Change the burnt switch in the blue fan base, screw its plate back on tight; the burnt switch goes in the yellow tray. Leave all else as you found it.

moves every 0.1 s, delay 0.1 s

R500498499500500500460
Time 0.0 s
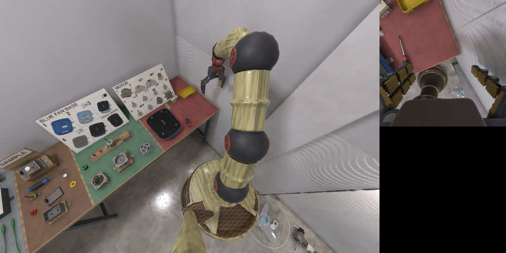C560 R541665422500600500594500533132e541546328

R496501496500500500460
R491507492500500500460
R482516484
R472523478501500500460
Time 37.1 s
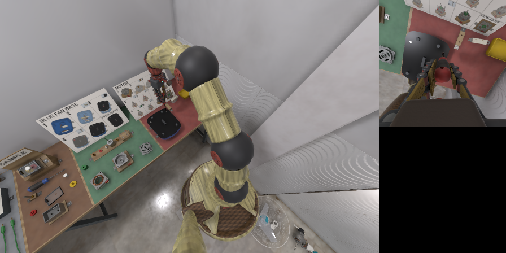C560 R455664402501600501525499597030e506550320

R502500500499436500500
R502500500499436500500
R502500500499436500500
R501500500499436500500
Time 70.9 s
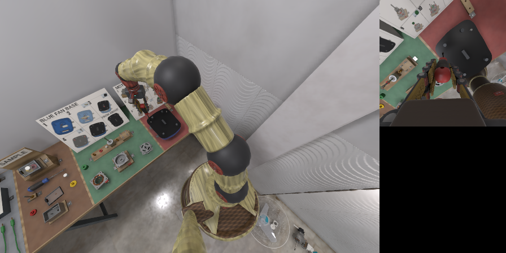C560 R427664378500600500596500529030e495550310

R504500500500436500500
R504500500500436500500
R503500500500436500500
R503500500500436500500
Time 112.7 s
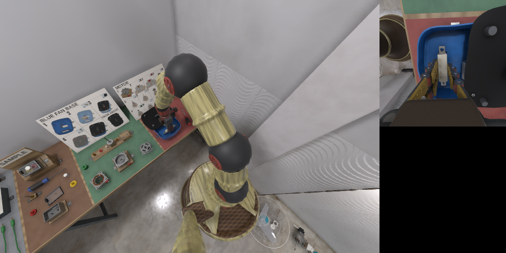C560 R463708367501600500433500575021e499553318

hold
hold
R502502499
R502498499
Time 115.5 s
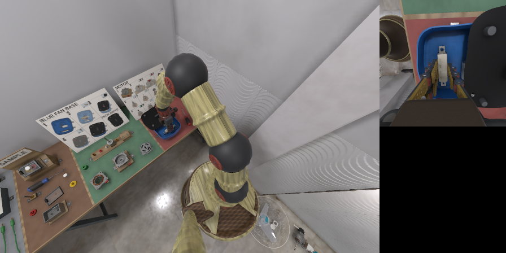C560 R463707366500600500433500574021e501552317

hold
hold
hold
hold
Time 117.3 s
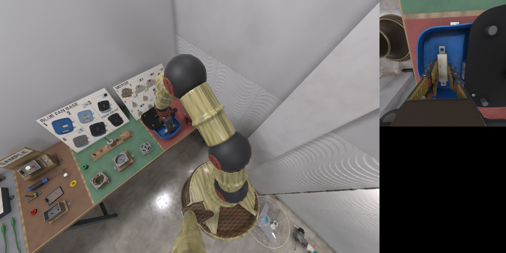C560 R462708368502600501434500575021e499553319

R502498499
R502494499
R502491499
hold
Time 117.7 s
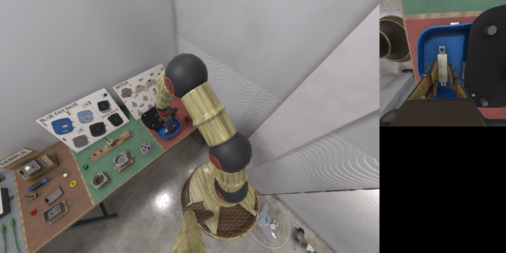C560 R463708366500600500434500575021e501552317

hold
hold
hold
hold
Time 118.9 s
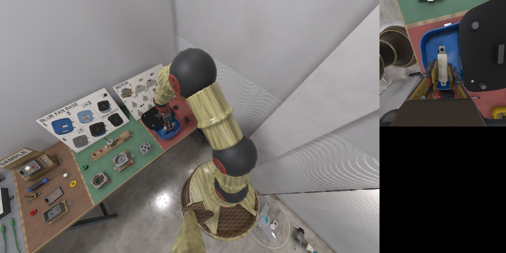C560 R463697367500600500459500591021e504547313

R501497499500548500500
R501498499500550500500
R501498499500551501500
R501498500500551501500
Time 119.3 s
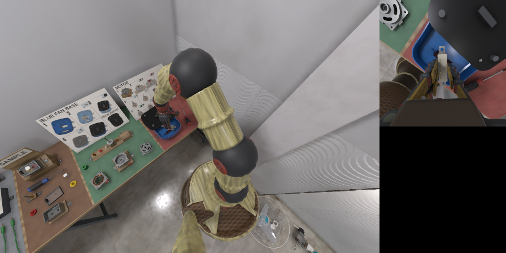C560 R463697367500600500527500596021e504547312

R502498500500551501500
R501498500499551500500
R501498499500551500500
R501499500500551500500
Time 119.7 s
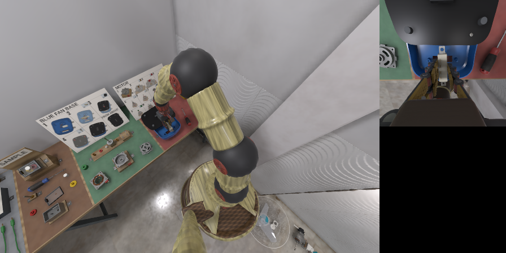C560 R463697367500600500584500554021e504547312

R501499500500551501500
R501498500500551501500
R501498499500550500500
R501498499500550500500
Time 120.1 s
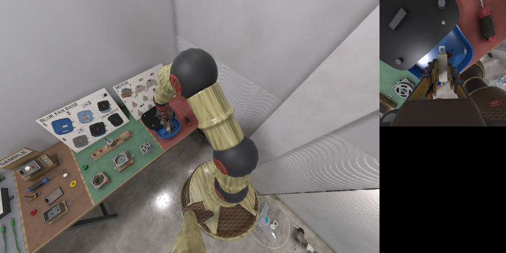C560 R463697367500600500599500485021e504547312

R501500499500549500500
R501504500500543501500
R502509500500534500500
R502515500500521500500
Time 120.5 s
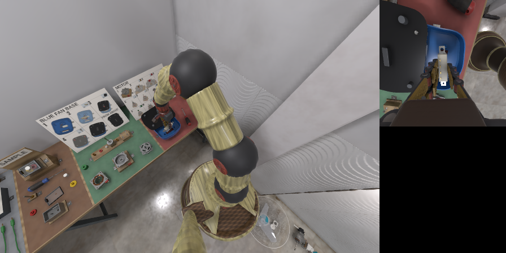C560 R463699367500600500576500435021e504548313

R501517499500510500500
R501515499
R501508499
R501502499
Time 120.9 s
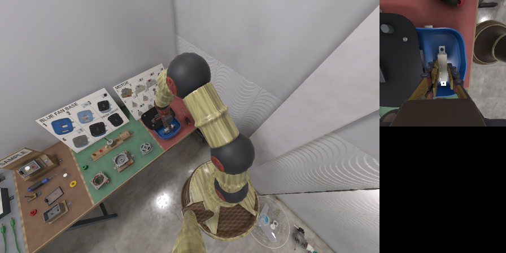C560 R463705367501600500566499425021e501551316

hold
R502499499
hold
hold
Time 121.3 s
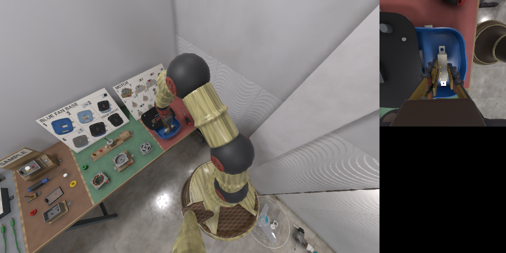C560 R463706367500600500566500425021e501552317

hold
R501499500
R500501500
R501503499
R501504499
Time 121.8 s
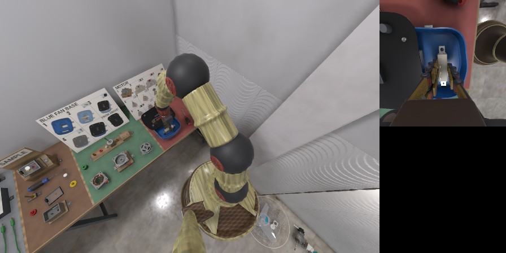C560 R463707367501600500566499425021e501553317

R501504499
R501503500
R501503500
R501502500
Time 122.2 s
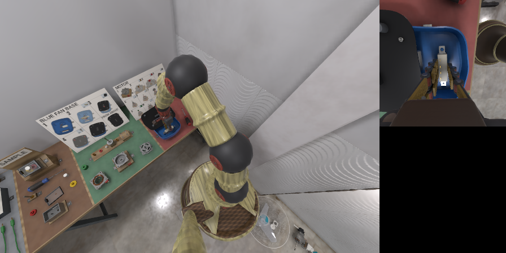C560 R463709367501600500566499425021e500554318

hold
hold
R501502499499500501515
hold
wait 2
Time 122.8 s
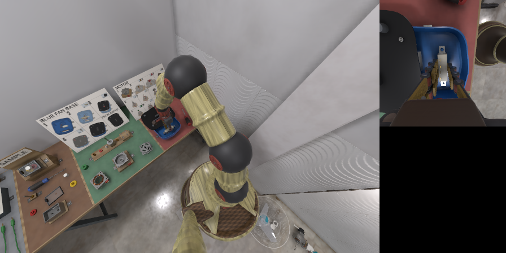C560 R462709367502600501566499425021e499554318

hold
hold
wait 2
R501500500
hold
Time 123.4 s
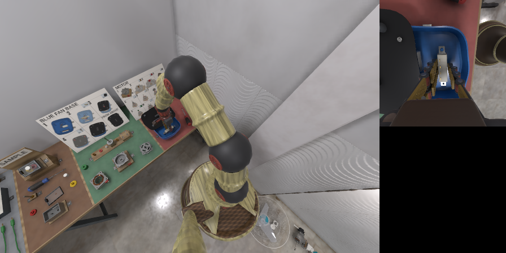C560 R463710367501600500566499425028e499555319

hold
hold
R501496499
R501492499
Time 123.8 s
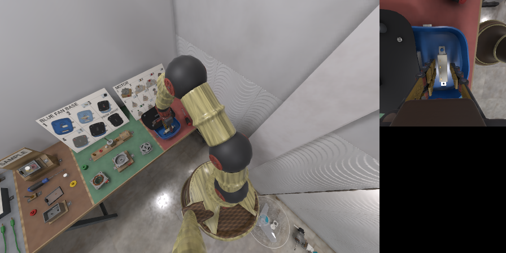C560 R463710367501600500566499425036e500554318

R501484499
R501476499
R500471500
R499470502
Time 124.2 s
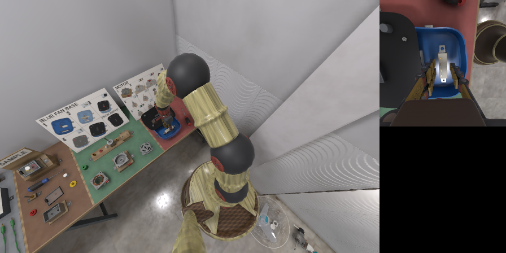C560 R463703367500600500566500425036e503550314

R493472509
R484475520
R474480530
R467484539
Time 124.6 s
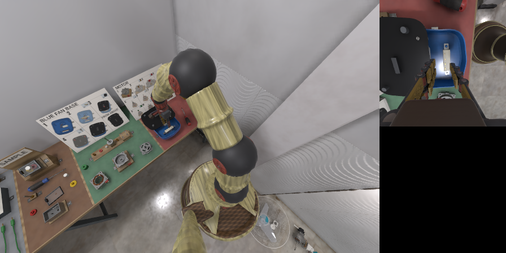C560 R459694371500600500566500425036e503548314

R464488541
R465488541
R471490533501501501500
R480491524
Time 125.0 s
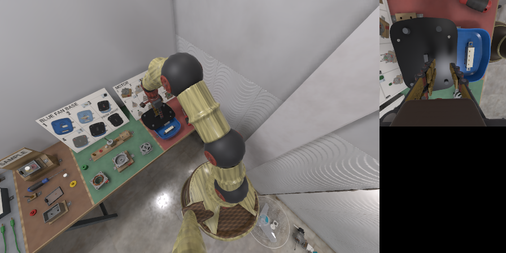C560 R443688389501600499566499425036e495557323

R489494513501500501500
R496496505
hold
hold
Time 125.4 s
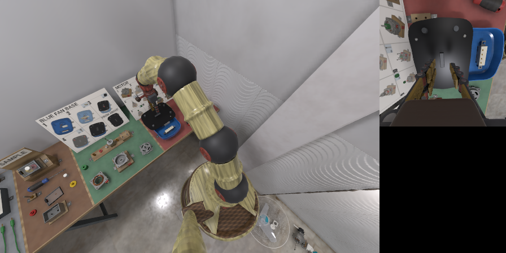C560 R439687394501600500566499425036e494559324

hold
R501508500500500500492
R502518500
R502528500
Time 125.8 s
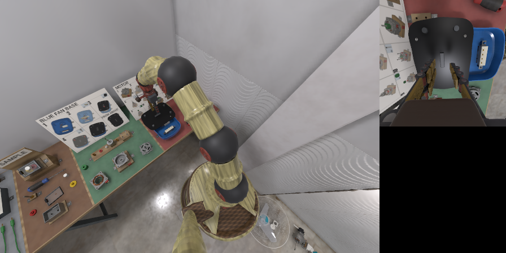C560 R439688394500600500566500425036e493559325

R501530500
R501525500
R502515499501499501500
R502504499
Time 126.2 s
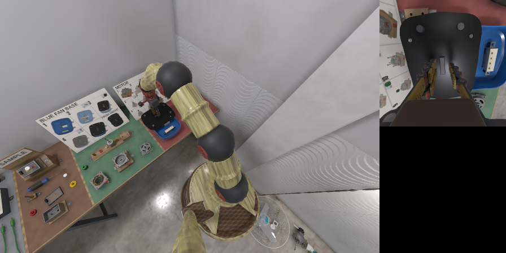C560 R439700394501600499566499425028e490565329

hold
hold
hold
hold
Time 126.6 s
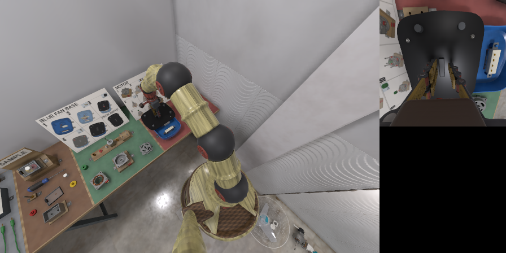C560 R439701394500600500566500425028e490566329

hold
R501498499500500500472
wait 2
R501498500
hold
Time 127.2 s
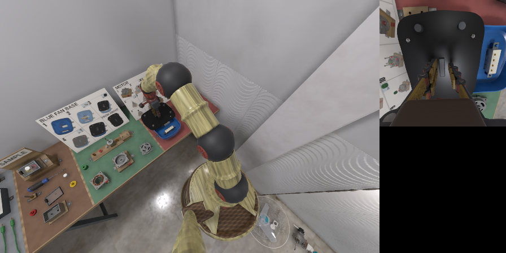C560 R439702394500600500566500425028e490566329

hold
hold
hold
hold
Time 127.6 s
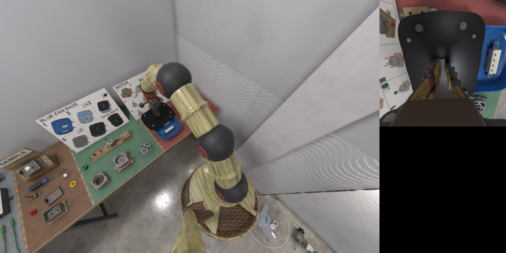C560 R439702394500600500566500425014e490566329

hold
hold
hold
hold
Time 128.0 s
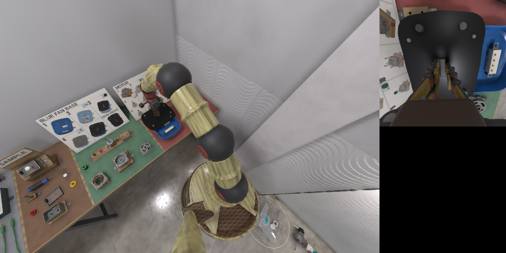C560 R439702394500600500566500425013e490566329

hold
R501495499
R502491499
R502484499
R502481498500498500500
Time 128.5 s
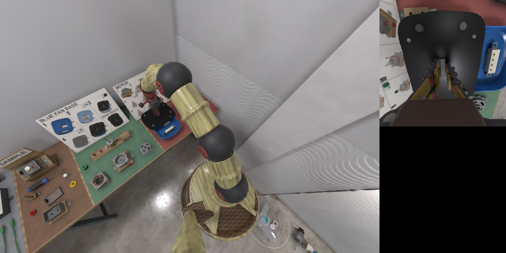C560 R439699394500600500566500425013e491564328

R504482496500490500500
R507488492500482500500
R509493489500474500500
R511497487500469500500
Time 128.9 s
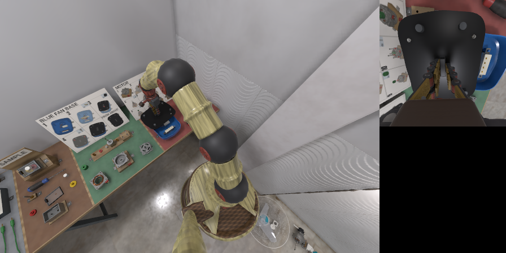C560 R441694392500600500582500442013e493560325

R512497487500466500500
R512498487499466499500
R512498486499466499500
R511498486500465500500
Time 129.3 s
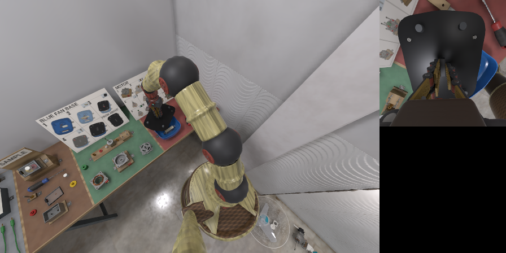C560 R445694387500600500599500487013e495557322

R512498486500465500500
R512497487500466500500
R512498487500466500500
R511498487500467500500
